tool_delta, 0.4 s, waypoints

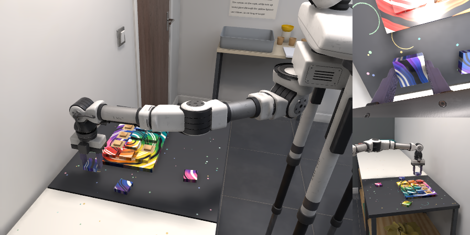R -284 689 793, 1 100 1, 97 0 -22, 49. Base. Camera 749, 1 52 85, 100 -3 0

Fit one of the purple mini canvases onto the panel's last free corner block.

R606506482500499439499 B500500500
